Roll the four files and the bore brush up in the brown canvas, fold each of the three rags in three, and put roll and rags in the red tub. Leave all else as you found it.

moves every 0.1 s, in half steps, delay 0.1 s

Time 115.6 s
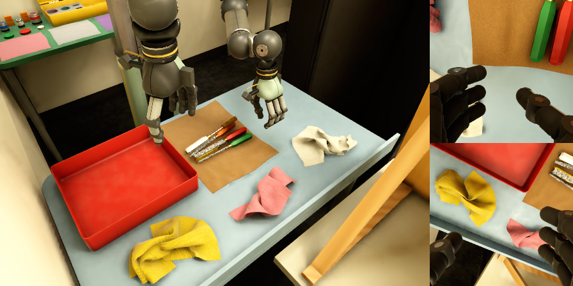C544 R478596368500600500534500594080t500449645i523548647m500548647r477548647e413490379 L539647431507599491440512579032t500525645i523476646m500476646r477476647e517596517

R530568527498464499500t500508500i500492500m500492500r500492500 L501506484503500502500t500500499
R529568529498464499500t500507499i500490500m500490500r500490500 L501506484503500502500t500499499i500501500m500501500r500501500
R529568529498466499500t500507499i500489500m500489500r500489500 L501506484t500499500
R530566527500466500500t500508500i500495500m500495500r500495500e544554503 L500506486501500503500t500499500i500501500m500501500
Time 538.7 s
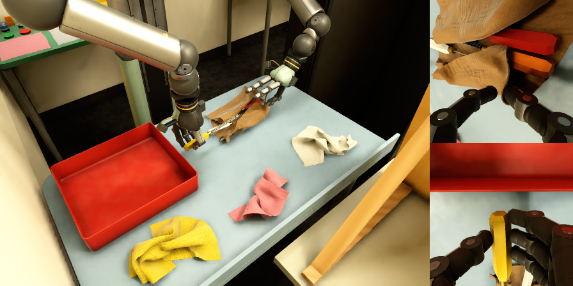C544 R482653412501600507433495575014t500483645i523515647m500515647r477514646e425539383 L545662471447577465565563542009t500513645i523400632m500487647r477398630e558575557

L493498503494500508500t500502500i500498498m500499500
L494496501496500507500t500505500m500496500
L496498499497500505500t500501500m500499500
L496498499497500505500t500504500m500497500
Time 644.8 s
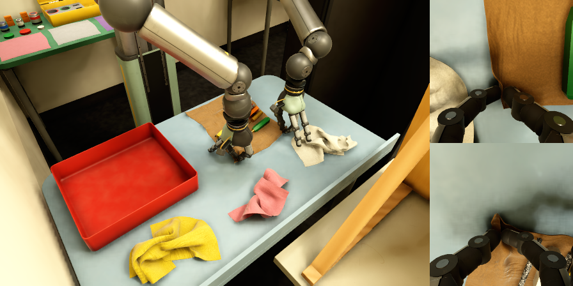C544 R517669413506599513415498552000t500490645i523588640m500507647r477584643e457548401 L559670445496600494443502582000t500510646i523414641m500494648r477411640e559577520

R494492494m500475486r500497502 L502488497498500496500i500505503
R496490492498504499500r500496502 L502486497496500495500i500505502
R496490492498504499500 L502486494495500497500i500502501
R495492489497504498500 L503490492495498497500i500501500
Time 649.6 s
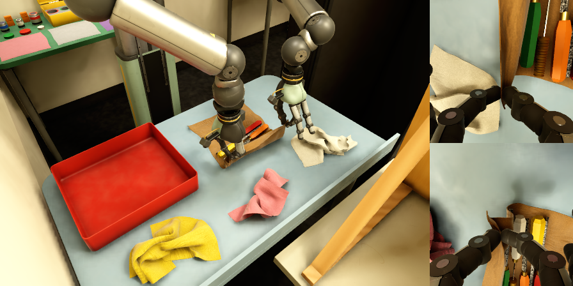C544 R510653400504600508428497569000t500490645i523580645m500506647r477577645e447538390 L556652433503600490440509579000t500510646i523422645m500494648r477416643e558575513

R491486511503502502500 L491486513e518480491
R492488509 L495488511503500502500e521476490
R494492508502500501500i500499500 L496492509e518480491
R496494507 L497494508e511484491
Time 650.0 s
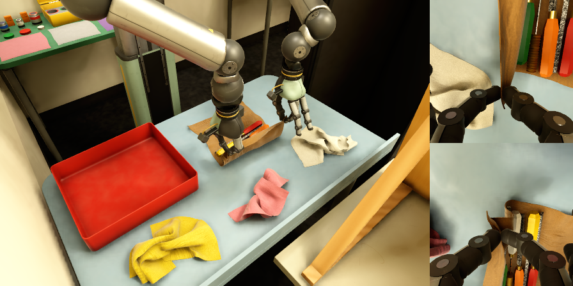C544 R509650402503599510429495570000t500490645i523580645m500506647r477577645e445537389 L555650435501600493440506580000t500510646i523422645m500494648r477416643e562571512

R495496504502500501500
R496496502i500499500
hold
hold
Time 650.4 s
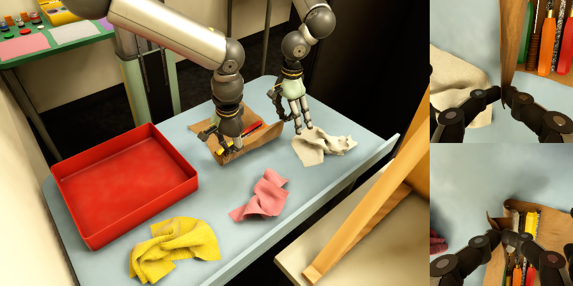C544 R509650403503599511429494570000t500490645i523578645m500506647r477577645e445537389 L555649436500600493440506580000t500510646i523422645m500494648r477416643e564570512

L499498502
Le513480487
Le527464484
Le537448481
L499498502e547432476
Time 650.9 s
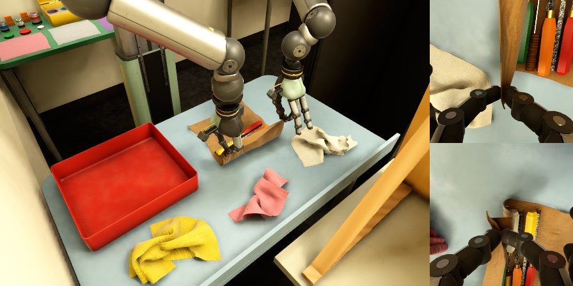C544 R509650403503599511429494570000t500490645i523578645m500506647r477577645e445537389 L555649436500600493440506580000t500510646i523422645m500494648r477416643e564569512

Le558414471
Le542426473
Le523450477
L498498503e524442471
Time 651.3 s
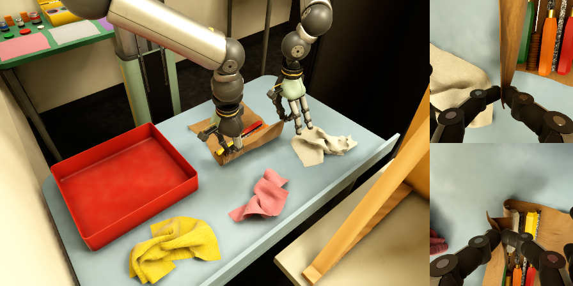C544 R509650403503599511429494570000t500490645i523578645m500506647r477577645e445537389 L555649435501600493440506580000t500510646i523422645m500494648r477416643e572558509

Le530424462
Le519438467
Le510454471
Le508452469
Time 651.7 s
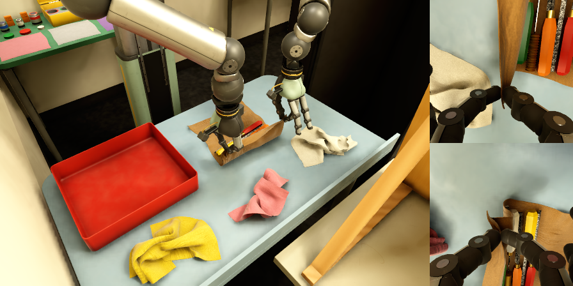C544 R509650403503599511429494570000t500490645i523578645m500506647r477577645e445537389 L555649436501600493440506580000t500510646i523422645m500494648r477416643e576547504

Le507452468
hold
hold
hold
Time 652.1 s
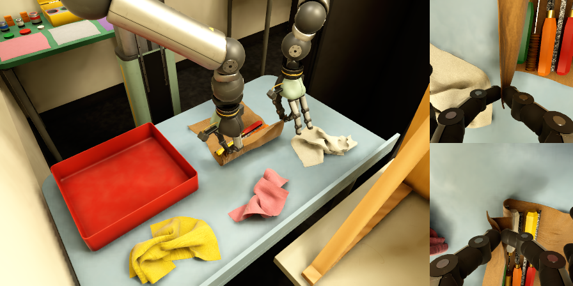C544 R509650403503599511429494570000t500490645i523578645m500506647r477577645e445537389 L555649436500600493440506580000t500510646i523422645m500494648r477416643e578540500

hold
R496496502 L498496503
R495494504 L497494505
R494492506500502500500 L497492508503500499500
R493490510 L496490509
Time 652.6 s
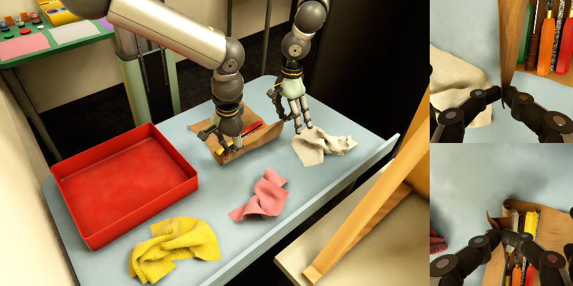C544 R509650403503599511429494570000t500490645i523578645m500506647r477577645e445537389 L555649436500600493440505580000t500510646i523422645m500494648r477416643e578540501

R492488512501502503500 L495488511502500501500
R492486512 L493486514503500502500
R492488512502500501500 L493486514503500502500
R491488511502500501500 L494488513
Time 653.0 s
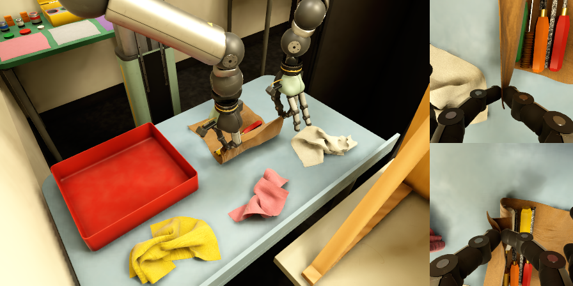C544 R508647405502599511430493571000t500490645i523578645m500506647r477577645e445536389 L553647438499600495440503580000t500510646i523422645m500494648r477416643e578539501

R491488511502502501500 L492490512502500501500
R490490512 L491490513503500502500
R490490512502502501500 L493488514503500502500
R490490512 L493488514
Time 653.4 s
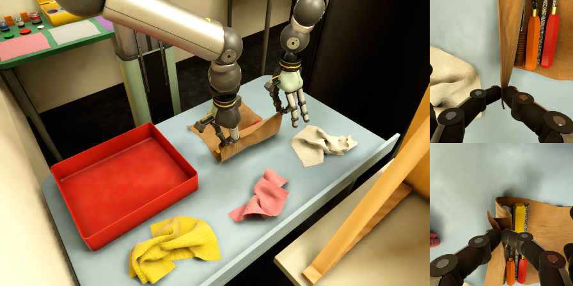C544 R506645407501599512431492572000t500490645i523578645m500506647r477577645e443535388 L552645440498600497440501580000t500510646i523422645m500494648r477416643e579538503

R491490513 L491490513502500501500
R492490512 L492492512503500502500
R493492507502502501500 L493492510
R495496504 L496494507
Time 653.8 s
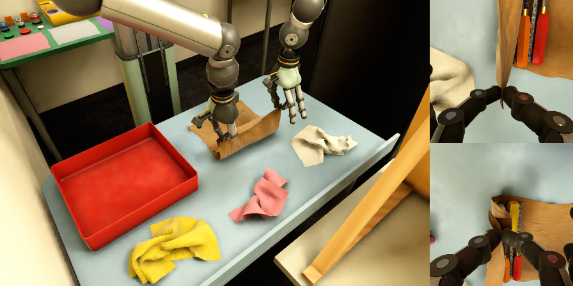C544 R505644410501599513431491572000t500490645i523578645m500506647r477577645e442534387 L551643443496600499440499580000t500510646i523422645m500494648r477416643e580537504

R496498502
hold
hold
R496496502 L497496505
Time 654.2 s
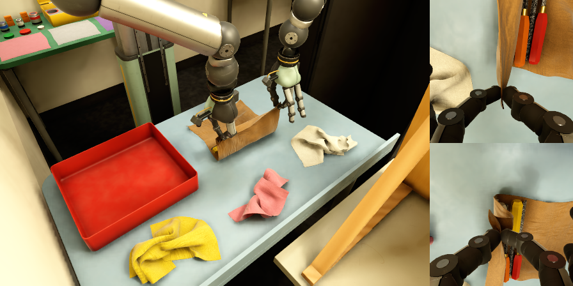C544 R505643411500599514432490573000t500490645i523578645m500506647r477577645e442534387 L550642444496600499440499580000t500510646i523422645m500494648r477416643e580537504

R494496506 L496496507
R493494507e507492500 L494494508
R489492509502502501500e506492499 L493494510503500499500
R488492511e501496498 L492492512
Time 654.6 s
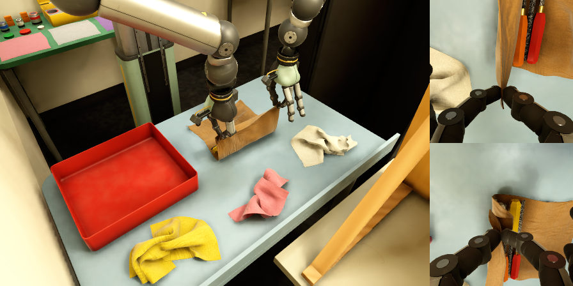C544 R504643411500599514432490573000t500490645i523578645m500506647r477577645e442533387 L550642445496600499440499580000t500510646i523422645m500494648r477416643e580537505

R488494511e498502499 L490494515502500501500
R490494512502500501500 L490494515
R489496512 L491496513502500501500
R487498513 L491498513
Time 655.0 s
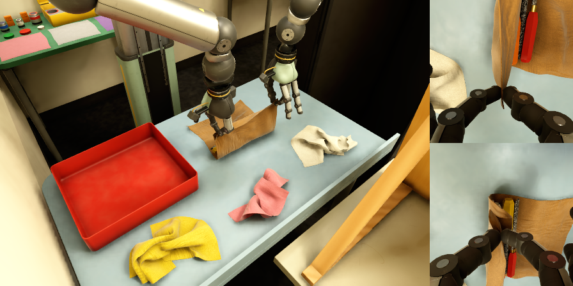C544 R502642413500599514433489573000t500490645i523578645m500506647r477577645e441533386 L548641447496600500440497580000t500510646i523422645m500494648r477416643e581537506

R487498513501500503500 L491498513e501494498
R488498511 L491498513
R488500514502500501500 L491498513502500501500
R488500514 L490500515
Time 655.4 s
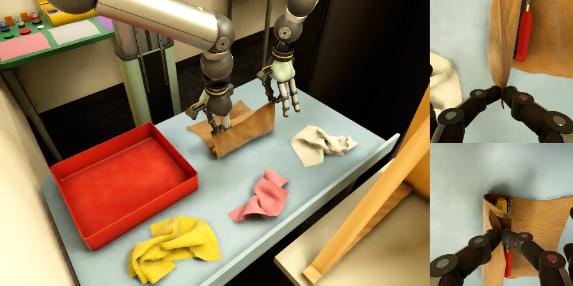C544 R501641416499599515433488573000t500490645i523578645m500506647r477577645e440533386 L546641449495600501440497580000t500510646i523422645m500494648r477416643e581536506

R488498511 L491498513
R490498508 L492498512503502499500
hold
L498498503500500500500
